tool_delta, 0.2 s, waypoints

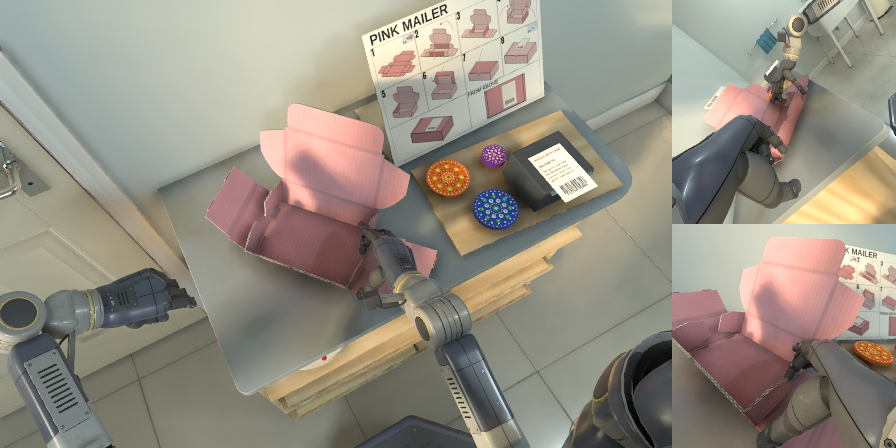R -1 872 362, -53 82 20, 2 -23 97, 95, tips 15 -11 123, 16 123 115, 8 74 125, -13 107 122, -28 103 103. L -312 787 249, 18 96 21, -91 24 -33, 24, tips 15 -20 125, 15 -74 126, 6 -44 74, -10 -40 66, -21 -39 60. Base. Camera 915, -5 89 46, 100 6 0

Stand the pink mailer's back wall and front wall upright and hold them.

R500499501500499500501t500500500i497490505m497526502r501499500l500502500 L500500500500500500499t500500500i500500500m500500500r500500500l500500500 B500500500
